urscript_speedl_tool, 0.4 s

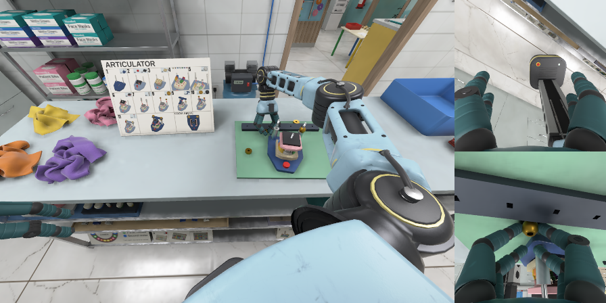R 172 477 515, 8 89 -45, 99 0 17, 19, tips 19 -18 131, 19 18 131, -19 12 129, -19 -12 129. L -344 299 52, 0 100 0, 84 0 55, 112, tips 19 66 131, 19 -66 131, -19 -66 131, -19 66 131. Base. Head -33 50. Camera 513, 0 76 64, 100 0 0

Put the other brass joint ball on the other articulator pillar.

speedl(in_tool([-0.043, -0.001, -0.088, 0.00, 0.00, 0.00]), a=5) # right
rq_move(246) # right
set_thumb([0.000, 0.000, 0.000]) # right
set_index([0.000, 0.000, 0.000]) # right
set_middle([0.000, 0.000, 0.000]) # right
set_ring([0.000, 0.000, 0.000]) # right
speedl(in_tool([0.000, 0.000, 0.000, 0.00, 0.00, 0.00]), a=5) # left
rq_move(0) # left
set_thumb([0.000, 0.000, 0.000]) # left
set_index([0.000, 0.000, 0.000]) # left
set_middle([0.000, 0.000, 0.000]) # left
set_ring([0.000, 0.000, 0.000]) # left
set_base([0.000, 0.000, 0.000])
set_head([0.00, 0.00])
